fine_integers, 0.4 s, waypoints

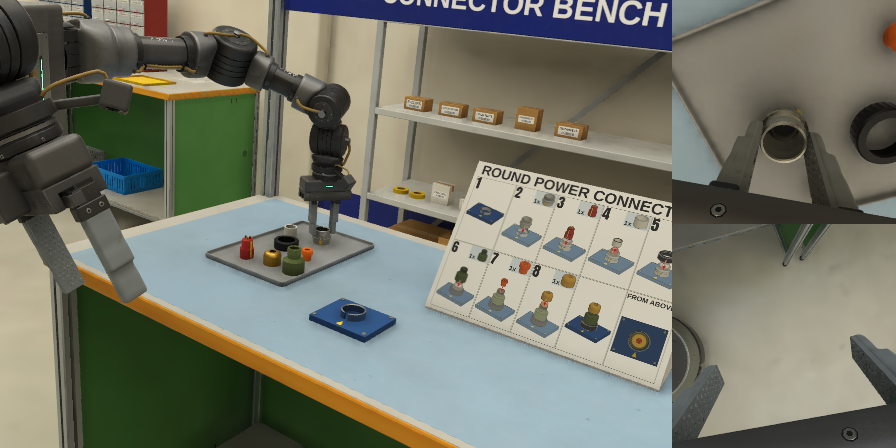R 384 -426 305, 42 2 -91, 66 -69 30, 110. L 565 533 39, 0 0 -100, -93 -37 0, 37. Base. Camera 575 -962 551, 1 95 -32, 100 1 8
38416,-42575,30478,26815,11636,6087,11000,56542,53302,3921,-25983,17641,-31,3682,0,0,0

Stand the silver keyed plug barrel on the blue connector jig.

38472,-42579,30460,26818,11638,6082,11000,56728,52397,6533,-25837,17867,-24,2818,-1,0,-2
